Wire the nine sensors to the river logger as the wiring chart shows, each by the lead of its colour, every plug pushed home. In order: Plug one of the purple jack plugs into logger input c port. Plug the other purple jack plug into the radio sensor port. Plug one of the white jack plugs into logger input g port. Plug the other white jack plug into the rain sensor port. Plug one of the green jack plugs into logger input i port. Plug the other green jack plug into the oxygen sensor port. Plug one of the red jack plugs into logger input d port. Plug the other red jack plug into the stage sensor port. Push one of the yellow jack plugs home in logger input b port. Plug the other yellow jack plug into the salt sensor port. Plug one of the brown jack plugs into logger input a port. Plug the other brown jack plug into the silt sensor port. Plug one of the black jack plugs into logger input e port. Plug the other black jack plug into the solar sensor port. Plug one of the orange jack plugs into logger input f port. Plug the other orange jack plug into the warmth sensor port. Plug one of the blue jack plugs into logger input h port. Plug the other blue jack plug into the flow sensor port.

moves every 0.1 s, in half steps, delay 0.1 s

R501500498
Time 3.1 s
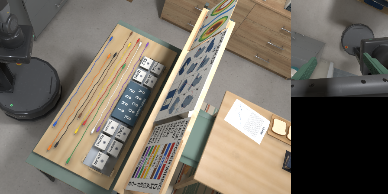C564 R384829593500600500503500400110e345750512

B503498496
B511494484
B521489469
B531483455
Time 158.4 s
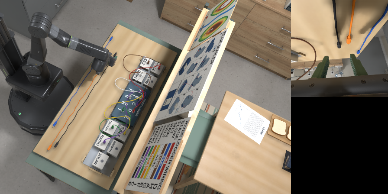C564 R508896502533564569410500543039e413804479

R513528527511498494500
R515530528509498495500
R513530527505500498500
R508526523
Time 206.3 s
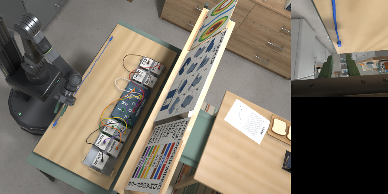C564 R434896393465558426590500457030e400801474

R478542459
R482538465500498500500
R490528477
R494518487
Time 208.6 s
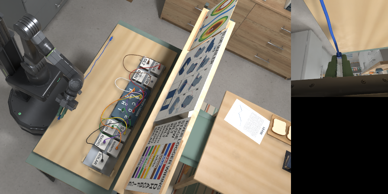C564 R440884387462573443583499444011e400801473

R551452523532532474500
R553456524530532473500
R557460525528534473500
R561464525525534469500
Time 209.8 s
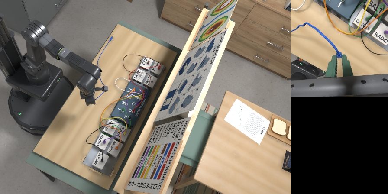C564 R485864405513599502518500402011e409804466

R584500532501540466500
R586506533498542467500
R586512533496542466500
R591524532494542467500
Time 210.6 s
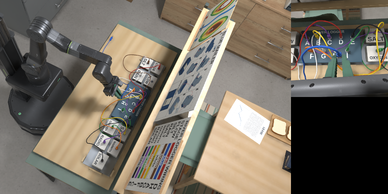C564 R525875419550584479461500408011e414804473

R536580508498504495500
R516560502
R504538500
R498518499
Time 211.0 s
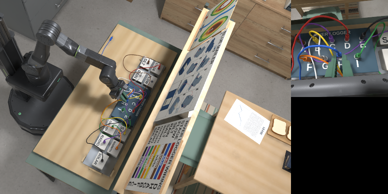C564 R532890420552582476458500409011e424807472

hold
hold
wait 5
R494504500
R489510500
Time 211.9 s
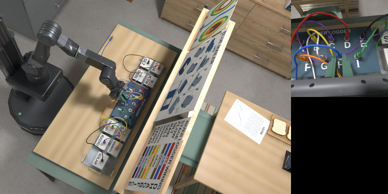C564 R532891420552582476458500409011e425808471

R496510499
R505504498
R515502495
R521500496
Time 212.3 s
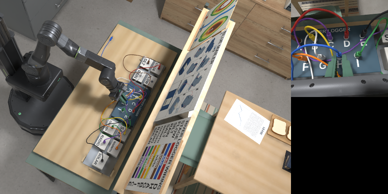C564 R532893419552582476458500409011e425808471

R516500498
hold
R488496502
R479498504
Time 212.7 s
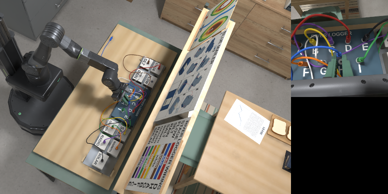C564 R535894419552582476458500409011e428809470

R481496505
R488498504
R495506502
R497514501
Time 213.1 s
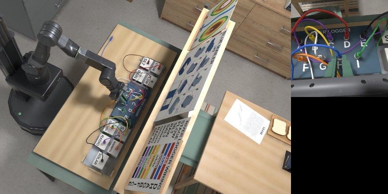C564 R532893419552582476458500409011e425808471

R497520501
R497526501
R497530501
R497530501
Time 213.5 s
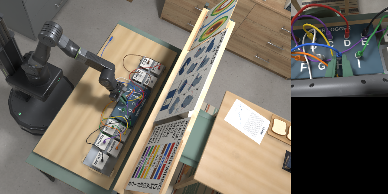C564 R532896420553581475458500409011e426809471

hold
R498516499
R498506499
R498496499
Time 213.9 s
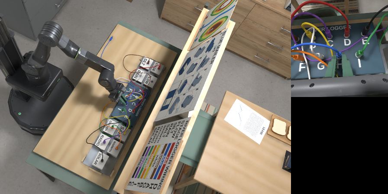C564 R532898420554580475458500409011e427809471

hold
R497494501
hold
hold
R497496501500500500519
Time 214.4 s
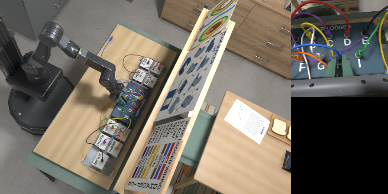C564 R532897419552582476458500409011e427809471

hold
hold
hold
hold
hold
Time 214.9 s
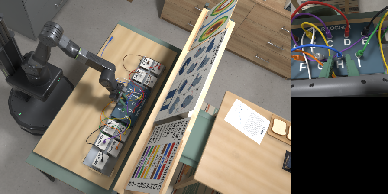C564 R532897420552582476458500409030e427809471

R497496501
R484476507
R467450517
R453426535501504503500
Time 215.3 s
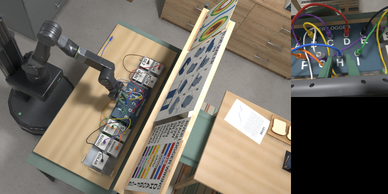C564 R530894421552582476458500409030e425808471

R449416553504510506500
R455424575507522514500
R465440592511532520500
R474460597516538524500
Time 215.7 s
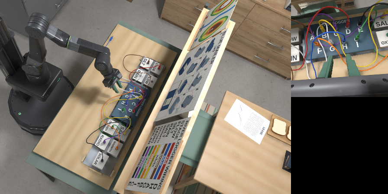C564 R520877434543586474447500415030e411803477

R478476592520542525500
R479486591523542524500
R479492591525542523500
R479496589528540522500
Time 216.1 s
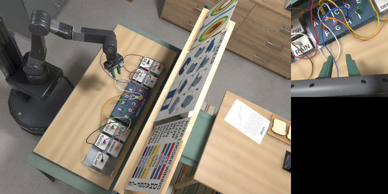C564 R515872455519596478424501436030e413803482

R480500587530538521500
R481502585534538518500
R480502582536538517500
R480504581537538515500
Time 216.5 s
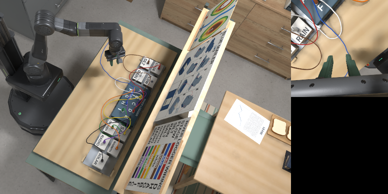C564 R511872474502600498408501461030e418805484

R483506579539536511500
R484508578539536509500
R483510575540536508500
R483514573542534504500
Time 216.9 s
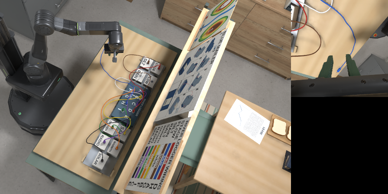C564 R507873491497596526401500488030e417805485

R484516571543534500500
R486520568544534498500
R485524565543534496500
R486528566542534491500
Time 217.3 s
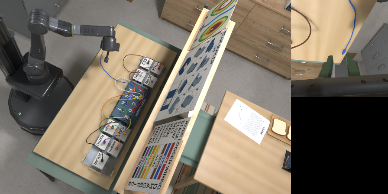C564 R504877506507584554401500514030e411803483

R486532568541532489500
R482548577539530490500
R482560583532526489500
R484558571521518491500
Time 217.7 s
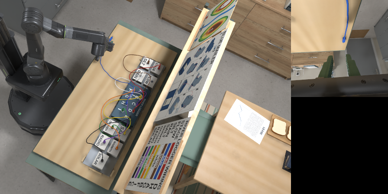C564 R501887523528563572407500536030e404801483

R486546550
R491528527
hold
hold
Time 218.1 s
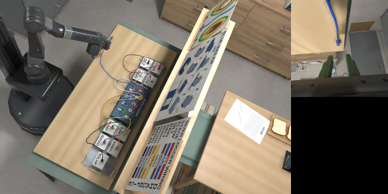C564 R499895533534558574409500541030e405802485

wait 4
R501500498
hold
hold
hold
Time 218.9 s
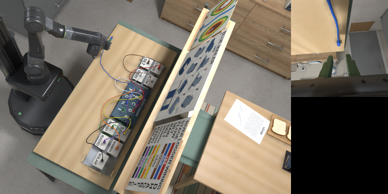C564 R499895532534558574409500541030e406802485

R504508510500502500496
R510520523
R515534536
R519542544
R515538536
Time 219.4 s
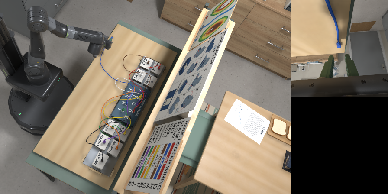C564 R501899537534558574409500542026e410803487

R508526523
R504516512
R501512507
R501506503
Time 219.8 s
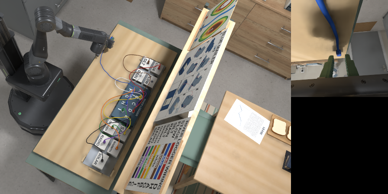C564 R504906543534558574409500542026e418805490

hold
hold
R498498499500502500474
hold
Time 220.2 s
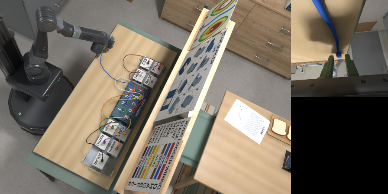C564 R504907544534558574409500542026e419805490

hold
hold
hold
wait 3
R503472493
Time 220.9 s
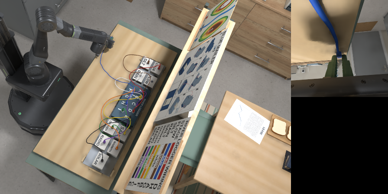C564 R504907544535558574410500543011e418805490

R510442485497496501500
R519416473490488504500
R529406466479482509500
R532414463468476511500
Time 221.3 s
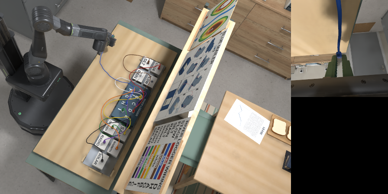C564 R507896541531561573408500539011e413804489

R530430463461470510500
R531442461460468508500
R534450460460468508500
R535456456459468505500
